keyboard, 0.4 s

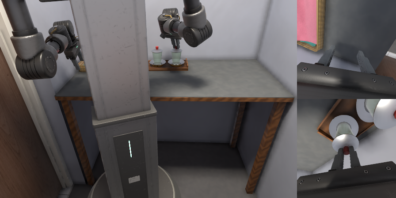R 155 375 1226, 22 93 31, -81 0 59, 17. L -395 380 1026, 3 94 34, -9 34 -94, 61. Base. Camera 511, -3 52 85, 100 5 0

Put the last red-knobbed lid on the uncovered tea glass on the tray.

R> d1 z19
